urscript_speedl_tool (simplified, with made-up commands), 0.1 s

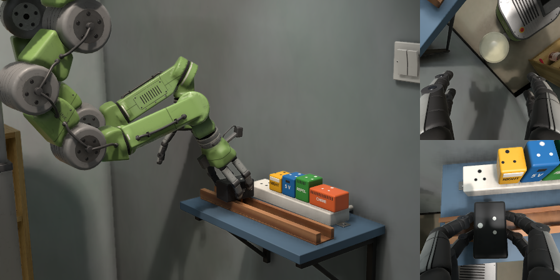R 53 558 1713, 40 88 27, 55 0 -84, 46, tips 18 -31 146, 18 32 146, -18 31 146, -18 -31 146. L -84 552 1968, 0 100 0, -99 0 11, 126, tips 18 74 147, 18 -74 147, -18 -74 147, -18 74 147. Base. Camera 614, -1 25 97, 100 2 0

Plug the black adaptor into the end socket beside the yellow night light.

right: speedl(in_tool([0.020, -0.004, -0.034, -0.08, -0.01, 0.16]), a=5)
right: rq_move(192)
right: set_thumb([0.000, 0.000, 0.000])
right: set_index([0.000, 0.000, 0.000])
right: set_middle([0.000, 0.000, 0.000])
right: set_ring([0.000, 0.000, 0.000])
left: speedl(in_tool([0.000, 0.000, 0.000, 0.00, 0.00, 0.00]), a=5)
left: rq_move(0)
left: set_thumb([0.000, 0.000, 0.000])
left: set_index([0.000, 0.000, 0.000])
left: set_middle([0.000, 0.000, 0.000])
left: set_ring([0.000, 0.000, 0.000])
set_base([0.000, 0.000, 0.00])
